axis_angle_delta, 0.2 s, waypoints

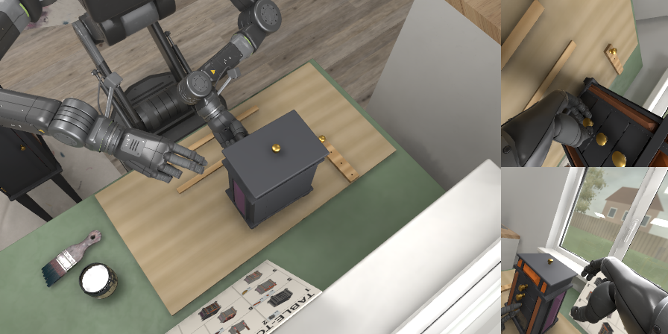R 619 -190 1088, 35 50 -79, 79 29 53, 60, tips 15 9 125, 24 84 125, 7 84 126, -10 40 66, -22 39 59. L 608 -14 895, 99 -10 6, -9 -36 93, 10, tips 15 -34 124, 24 -60 125, 6 -59 124, -10 -41 57, -21 -41 51. Base. Camera 1002 -327 1887, -34 26 -90, 59 80 1

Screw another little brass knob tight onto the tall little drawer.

right position: 0.0 0.0 0.0; gripper: 6.0; thumb: 0.0 0.0 0.0; index: 0.0 0.0 0.0; middle: 0.0 0.0 0.0; ring: 0.0 0.0 0.0; little: 0.0 0.0 0.0
left position: 0.1 0.1 0.0; rotation: 1.00 -0.05 0.00 26.6; gripper: 0.0; thumb: 0.2 -1.7 -0.6; index: -0.2 0.8 -0.3; middle: 0.0 0.6 -0.3; ring: -0.1 -0.1 -0.1; little: 0.0 -0.1 0.0
base: 0.0 0.0 0.0
